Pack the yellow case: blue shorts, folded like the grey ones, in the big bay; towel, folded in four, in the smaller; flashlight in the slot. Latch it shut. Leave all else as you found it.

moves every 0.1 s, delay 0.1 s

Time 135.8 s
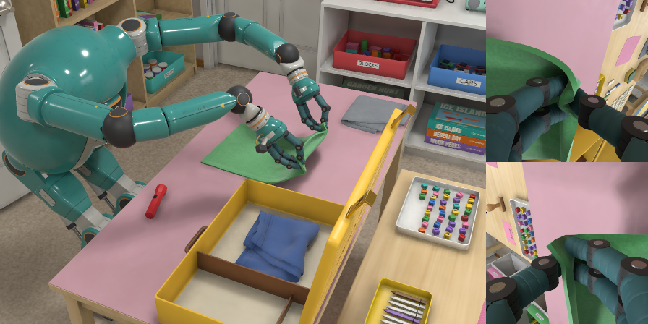C535 R536720559567574489432566531000t500495646i512506647m488507647e427680538 L556720603541569440567433469000t500507646i512496647m488497646e491682700

R490490505 L492491506501499500500
R489490505 L491491506
R488491505 L490490506500499499500
R488491506500501499500 L489490507500499499500
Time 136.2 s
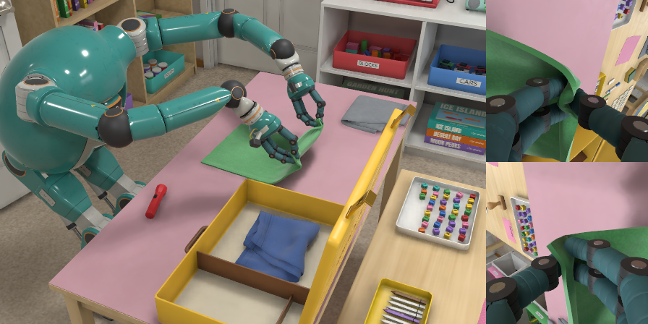C535 R532716561567573489432567531000t500495646i512506647m488507647e425678536 L553717605541569441567433469000t500507646i512496647m488497646e490680703

R487490506 L488491507501499500500
R486491507 L488491508501499500500e497489512
R486492507 L487491508501499499500
R485492508e493491494 L486492509
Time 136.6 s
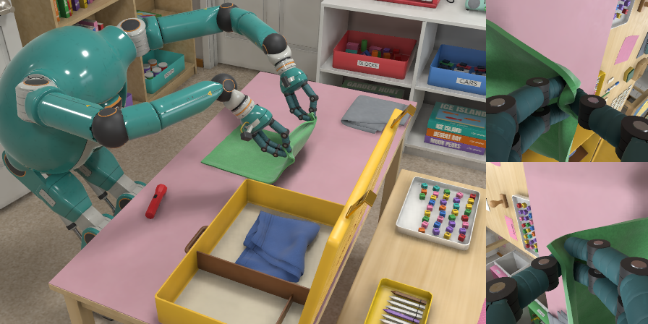C535 R527713564568573488433567531000t500495646i512506647m488507647e423676533 L548713608543569442567433469000t500507646i512496647m488497646e489677708

R484491508 L486492509500499500500
R483493509 L485493509
R482494509 L484493510
R482493510 L484493510
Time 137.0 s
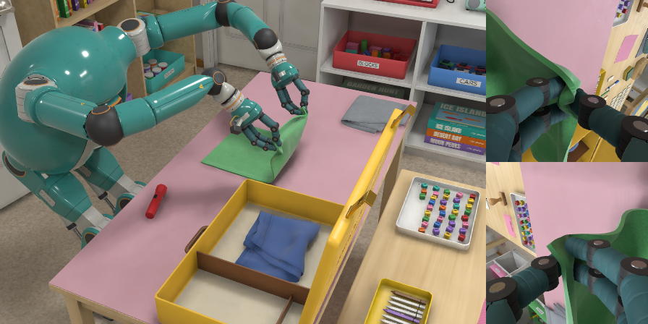C535 R520710567568573488433567531000t500495646i512506647m488507647e420673530 L541710611543569442567432469000t500507646i512496647m488497646e488674713

R481493510 L483494510
R481494510 L483495511
R481497510 L482496511
R481498511 L482497511
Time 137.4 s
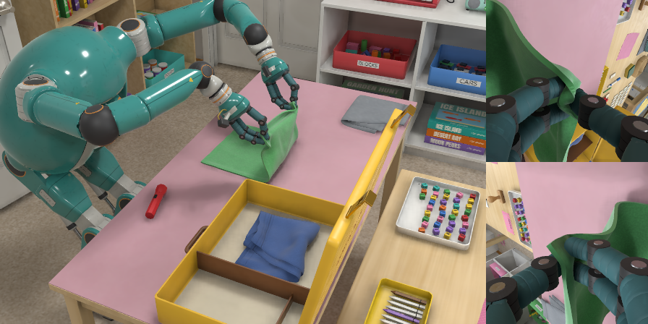C535 R512708572568573488433567531000t500495646i512506647m488507647e417672528 L534708615543569442567432469000t500507646i512496647m488497646e485672719

R481500510 L482500511
R480502510 L482502510
R480504511 L482504510
R480506511 L482505511
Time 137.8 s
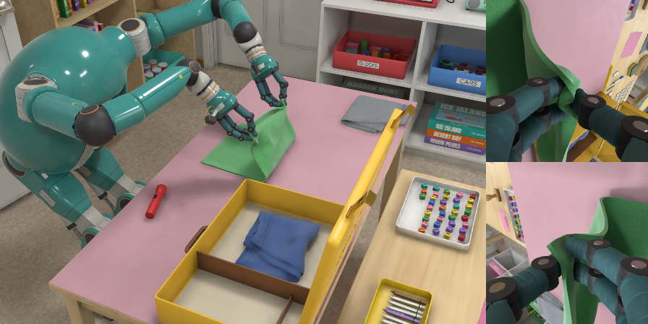C535 R502708577568573488433567531000t500495646i512506647m488507647e415671526 L526709620544569442567432469000t500507646i512496647m488497646e482672726

R481507510 L482506511
R482508510 L483507510e493496512
R482508510 L483508510
R482509510 L484507510
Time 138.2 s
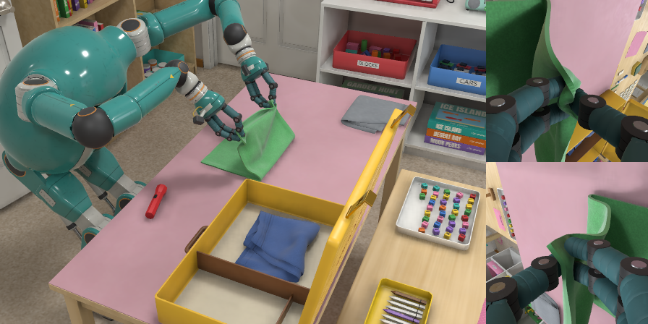C535 R495711581568573488433567531000t500495646i512506647m488507647e414671525 L519711623544569442567432469000t500507646i512496647m488497646e480671730

R483510509 L484510509
R484511509 L485510509
R485512508 L485511509
R485513509e502502501 L486512509
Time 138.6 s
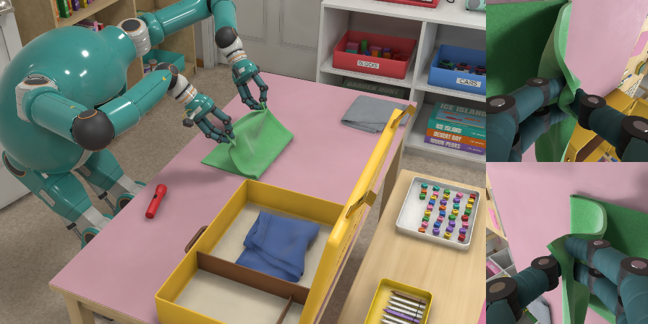C535 R488716584568573488433567531000t500495646i512506647m488507647e414673525 L512716627544569442567432469000t500507646i512496647m488497646e477671734

R486513508 L486514508
R487513507 L487514507
R488514506 L489513506
R488514506 L490513506
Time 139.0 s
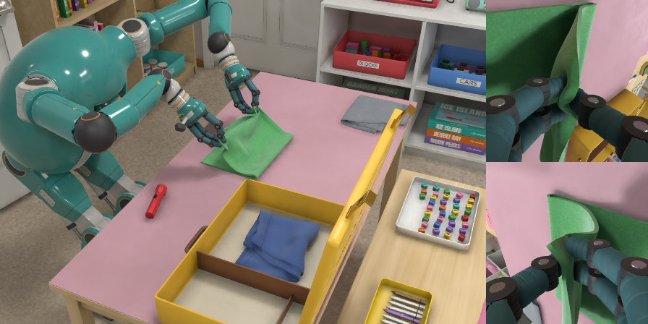C535 R482721588568573488433567531000t500495646i512506647m488507647e414675525 L507721630544569443567432470000t500507646i512496647m488497646e475672738

R489513505 L491513506
R491513505 L491513505
R492513505 L493512504
R492514504 L493512504
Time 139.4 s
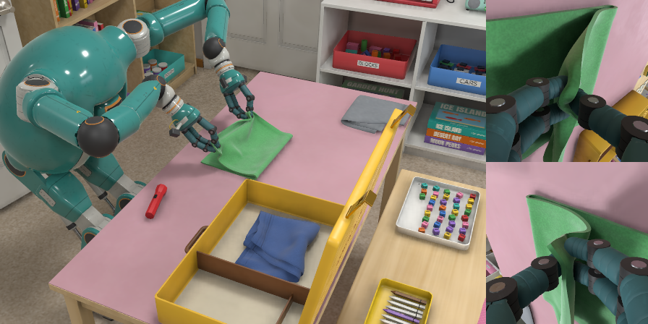C535 R478727590568573488433567531000t500495646i512506647m488507647e416678525 L503727632544569442567432469000t500507646i512496647m488497646e474674739

R493513503 L494512504
R493513503 L494512504
R494512503 L495511503
R495511503 L496510503
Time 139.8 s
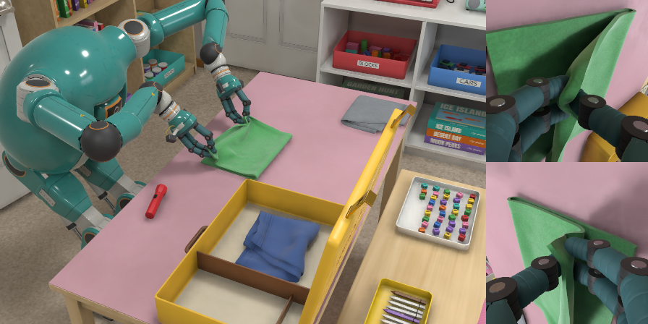C535 R475733591567573488433567531000t500495646i512506647m488507647e417681526 L500732634544569443567432469000t500507646i512496647m488497646e474676740

R497506502 L497506502
R499502500
hold
hold
hold
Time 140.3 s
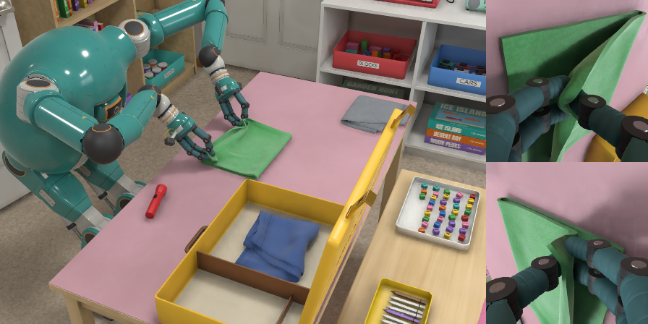C535 R474735592567573488433567531000t500495646i512506647m488507647e417683526 L499734634544569443567432469000t500507646i512496647m488497646e474677741

R501498501498502501500 L502497501500500501500
R501495503495504502500 L503495502500501501500
R501494506494505503500 L503494503
R502495506494506503500 L503495504499501500500
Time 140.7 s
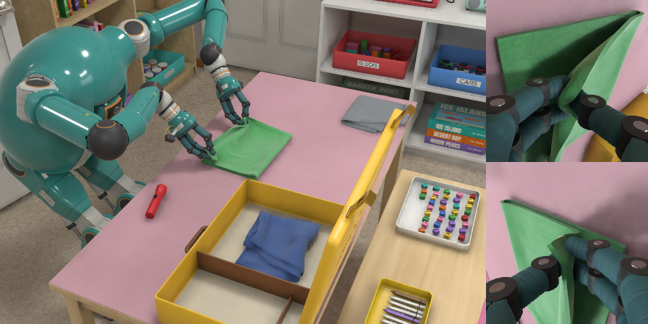C535 R474734593565573482433567531000t500495646i512506647m488507647e420682529 L500733635542570442568433469000t500507646i512496647m488497646e473676741

R502496505493507503500 L504496503499501501500
R501497505492507504500e518492524 L504498503499501501500
R501500506492507504500e517486525 L503500504499501500500
R502502506493507504500e515483526 L502502504498502500500
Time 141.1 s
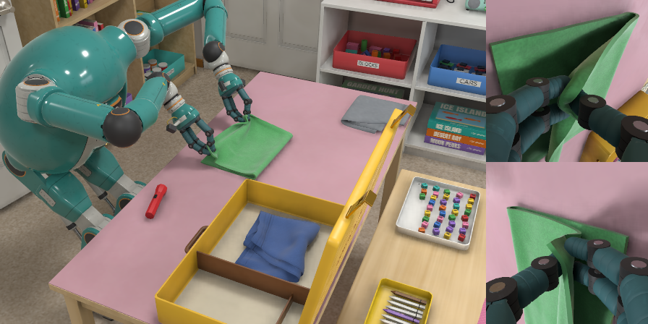C535 R475732595559574468432567530000t500495646i512506647m488507647e427680538 L501731636541569440568433469000t500507646i512496647m488497646e472675743

R501504506493507503500e514483527 L501504504
R501506505493507503500e513485528 L501506503499501500500
R500507504494506503500e511490524 L501508502499501500500
R501505503496505502500e507492518 L502506502
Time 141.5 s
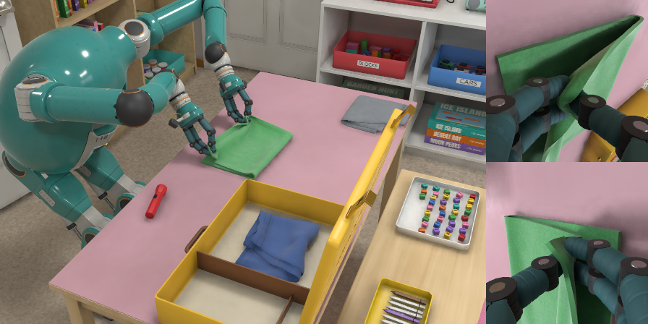C535 R475735597552573455432567530000t500495646i512506647m488507647e433673550 L502733637539568438567433469000t500507646i512496647m488497646e470675745

R500504502498503501500 L501504502
hold
L500500500
R500500499
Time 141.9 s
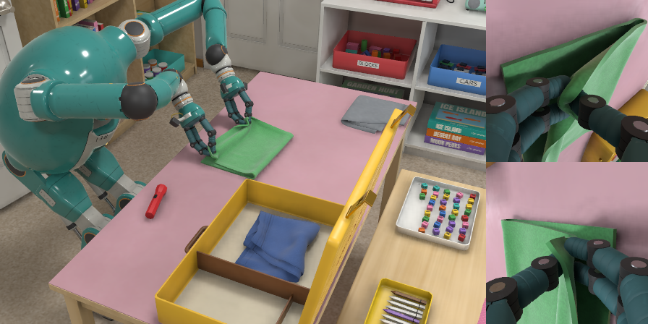C535 R475736598549572451432567531000t500495646i512506647m488507647e435671555 L502735638539568438567433469000t500507646i512496647m488497646e470675745

hold
hold
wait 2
Rt500532477i500476486m500474485e500495503 L500499500499500499500t500469479i500523486m500523486
R500499500t500514490i500491494m500490493 Lt500486491i500507494m500507495
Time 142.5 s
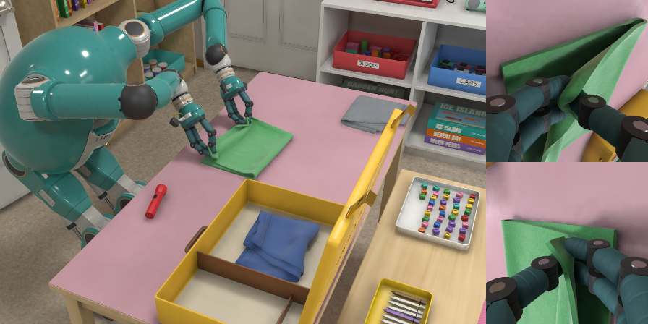C535 R475736598549572451432567531000t500495646i512506647m488507647e435671555 L502735638539568438567433469000t500507646i512496647m488497646e470675745

R500498500t500491498i500509499m500508499e499491503 L500498500500500500500t500508498i500489499m500488500
R500498500t500483499i500516500m500514499e499490503 L500498500t500516500i500483500m500482501
R499497500t500481500i500517501m500516500e499492503 L500497501t500518501i500482501m500482501
R499497501t500487501i500511501m500511501e499495501 L499498501t500512501i500489501
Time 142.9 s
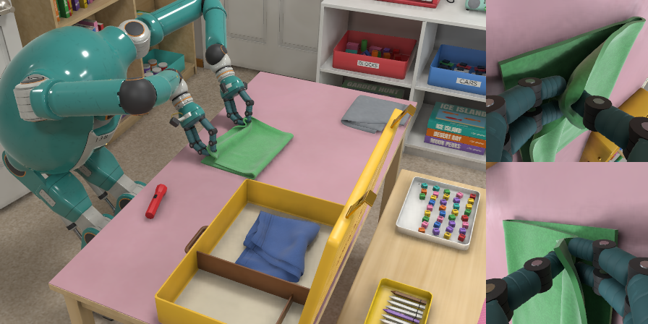C535 R475735597549572451432567531015t500484645i512516646m488516646e435667556 L502734638540567437567432469015t500517645i512484646m488484646e469675746

R498498501t500496500i500504500m500504500e500495503 L498499501t500504500i500496500m500496500e499496499
R497498501e499491503 L497498501
R496500502502499502500t500501500i500499500m500499500e498491502 L496499501501500501500t500499500m500501500
R494502502504498503500e496493496 L494502503503499504500t500496499i500502500m500503499
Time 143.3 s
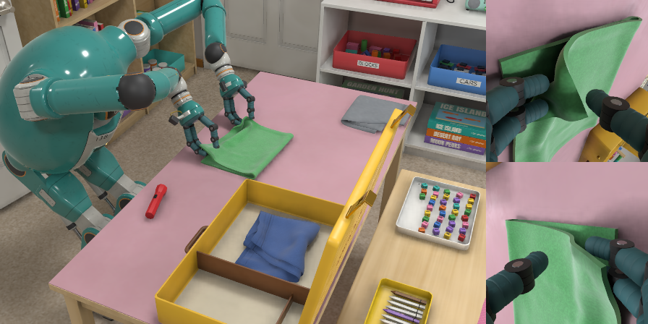C535 R474734598549572451432567531030t500476645i512523647m488523646e434664557 L501733638540567437567432470030t500524645i512478646m488477647e469673746

R493500502505498503500e495495491 L494501503505498505500t500491498i500506499m500507498
R492501502506497504500e494497488 L493501504505498505500t500487496i500510497m500510497
R492501501507497505500e493499486 L493501504505498505500t500503501i500498501m500498501
R491501501507497505500e493502485 L492500505506498506500
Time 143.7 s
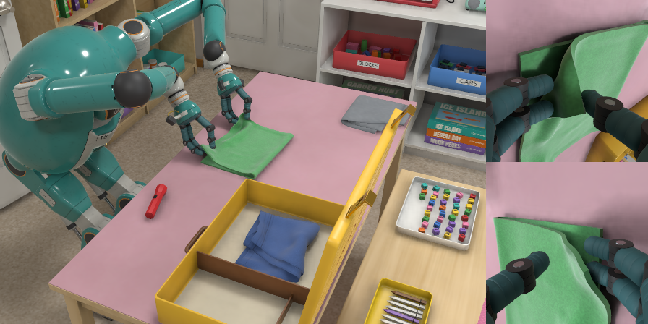C535 R471735599547578458428561533028t500477645i512522647m488522646e433662554 L499734640537573442571438467016t500516643i512483645m488483645e469673745

R489500502507498506500e493501486 L491499505507498506500i500494502
R488500503507498507500 L490499506508497506500
R488499503507498507500 L490499507508497506500
R489498502507498507500 L490498506508498506500
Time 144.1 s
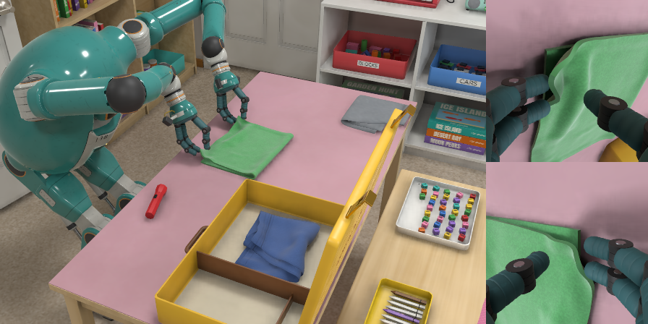C535 R467735600541585468422551536028t500477645i512522647m488522646e430662548 L495734642532581451578448464027t500523645i512478647m488478647e470672744

R492497501507498507500 L494497504509498506500
R496496500507499507500 L498495503509497507500
R499490499507499507500 L501490502509497507500
R499484498508499507500 L501484501509498507500
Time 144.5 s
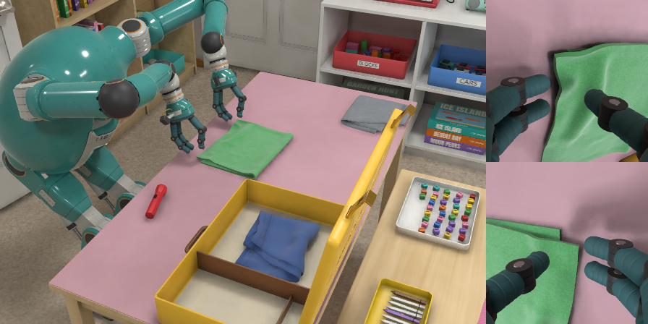C535 R463734601533592478416539538028t500477645i512522647m488522646e426663542 L492733645525589463583460462028t500523645i512478647m488478647e473671740

R500480497508499507500 L501480500509499506500
R500479496507500507500 L502479500509499506500
R501480496506504507500 L503480500509502505500
R502481495504507506500 L503480500508505504500
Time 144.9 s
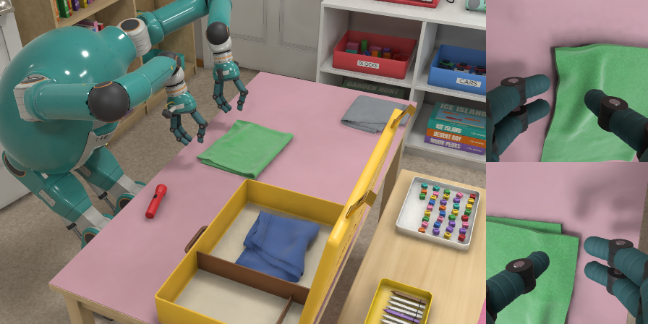C535 R463726600523597489412526541028t500477645i512522647m488522646e422661537 L492725645517595475588474459028t500523645i512478647m488478647e477668734

R503481494504509505500 L504481499507506504500
R504481493504509505500 L506481499506506503500
R505481491503509505500 L508482499506506503500e505492486
R506481490503508505500 L508482498506506503500e505491485
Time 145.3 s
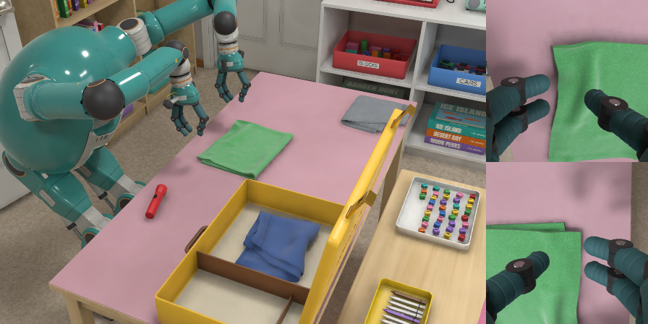C535 R464718597514599493416515553028t500477645i512522647m488522646e420659535 L494717645510598485585484450028t500523645i512478647m488478647e480666728

R507481489503508505500 L508483498506506503500
R507482489503508504500 L509483498506505503500
R507483490503507504500 L509484498505504502500
R507483490503506504500e497493501 L509484498505504502500
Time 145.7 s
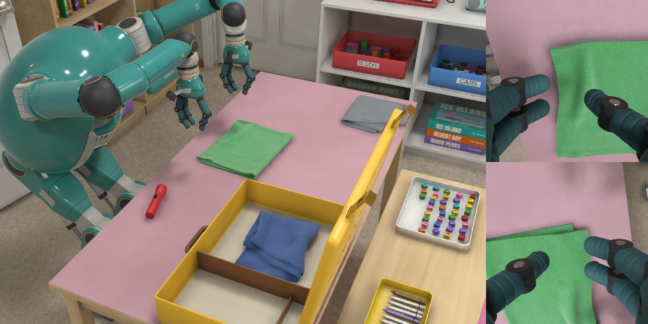C535 R466710593506600496422507563028t500477645i512522647m488522646e418657535 L497709645504600493581492442028t500523645i512478647m488478647e482663722

R507485490502506503500 L508486498504504502500
R506487490501505503500 L507488498504504502500
R504492494501503502500 L504492499
hold
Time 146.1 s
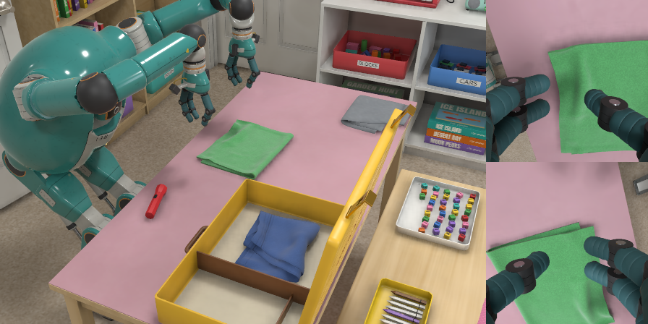C535 R469703589500600499428501569028t500477645i512522647m488522646e417655535 L500703644500600499577499437028t500523645i512478647m488478647e484661716

L500500500
hold
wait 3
L501501500
hold
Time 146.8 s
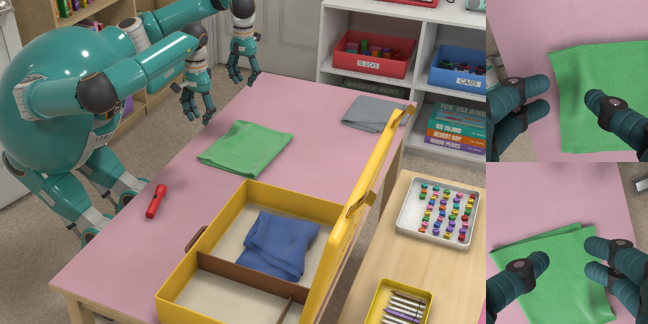C535 R469703588500600500429500570028t500477645i512522647m488522646e417654535 L501702644500600499577499436028t500523645i512478647m488478647e484661715

hold
hold
B505501500
B516505500
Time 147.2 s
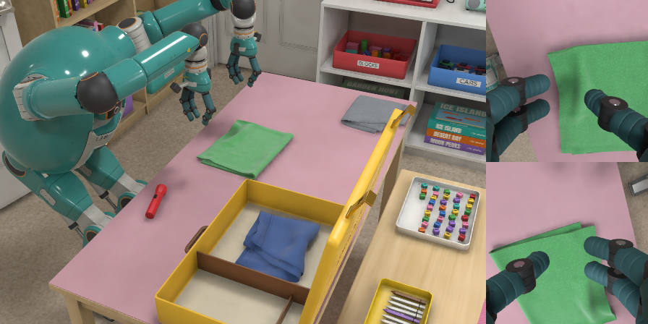C535 R469702588500600500429500570028t500477645i512522647m488522646e417654535 L501702644500600499577499436028t500523645i512478647m488478647e484661715

B531511500
B542515500
B545515500
B539513500
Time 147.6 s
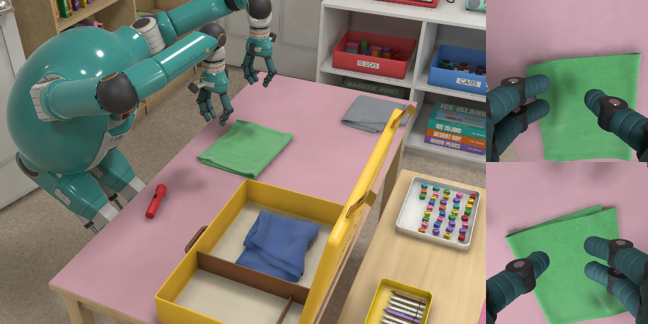C535 R484703587500600500429500570028t500477645i512522647m488522646e429654534 L516703643500600499577499436028t500523645i512478647m488478647e496661714

B524508500
L497498500
hold
hold
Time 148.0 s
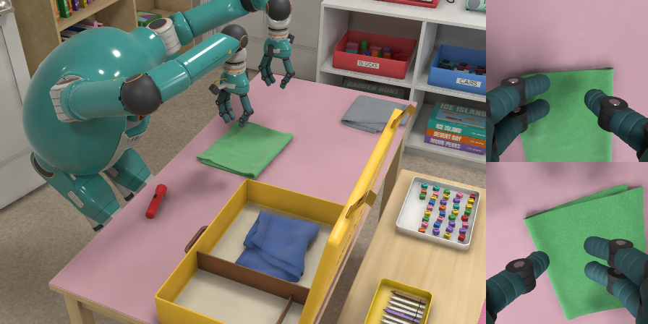C535 R494703586499600500429500570028t500477645i512522647m488522646e441655533 L525703642500600499577500436028t500523645i512478647m488478647e508661713

hold
hold
hold
hold
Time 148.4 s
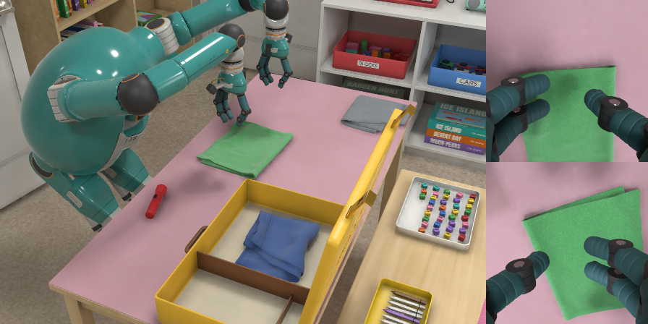C535 R493703586499600500429500570028t500477645i512522647m488522646e441654533 L524703642500600499577499436028t500523645i512478647m488478647e507661713

hold
hold
R499500505500503500500t500493500i500507500m500507500 L503500498500504500500t500507500i500493500m500493500
R497500510500507500500t500492500i500508500m500508500 L506500495500508500500t500508500i500492500m500492500
R497501513500509500500 L508501494500509500500
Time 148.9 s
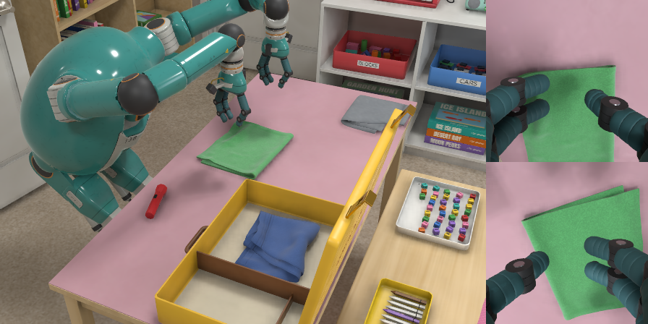C535 R493703587499600500430500571031t500475645i512523647m488523646e441654533 L525702641500600499576499435031t500525645i512477647m488477647e507661712

R498501513500510500500 L508501494500510500500
R498501514500510500500 L508501493500511500500
R498501516500511499500 L508502492500512500500
R499502517500512499500 L508503493500513500500
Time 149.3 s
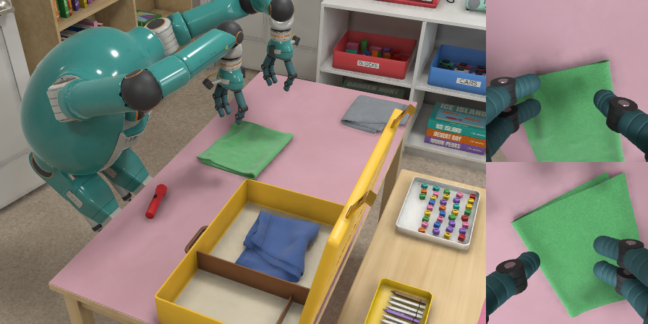C535 R491703592499600500441500580044t500469645i512530647m488530646e443653536 L528703639500600500565500424043t500531645i512470647m488470647e509662709

R499503518500512500500 L507503493500514500500
R500504519501513500500 L507504493500514500500
R501504520501513500500e506494513 L507505493500514499500
R501504520500513500500 L506506492500515499500
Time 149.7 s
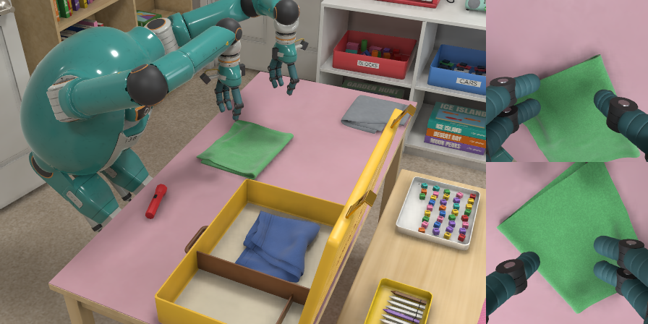C535 R491704600500600500456500590044t500469645i512530647m488530646e446652540 L531704636500600500548500412044t500531645i512470647m488470647e510664705

R502504521500514500500 L506506493500515500500
R503506521500514500500 L505506493500515500500
R503506522500514499500 L504507493500515500500
R504506522500514499500 L503508494500516500500
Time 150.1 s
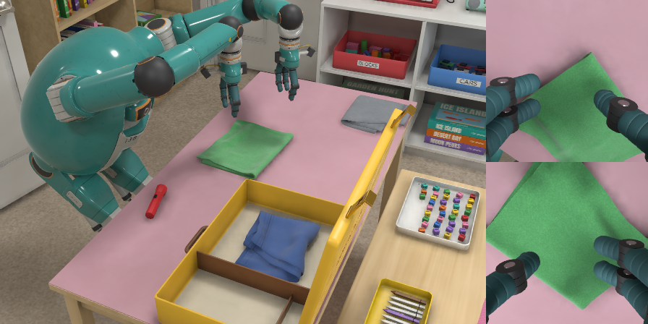C535 R492707610499600500478500598044t500469645i512530647m488530646e450650549 L534707632500600500525500403044t500531645i512470647m488470647e511666701

R504507522501514499500 L502509494500516500500
R504508522501514500500 L501509495500515500500
R505508522500514500500e507498520 L501509495500515500500
R506509522500514500500 L500509495500515500500e501502496
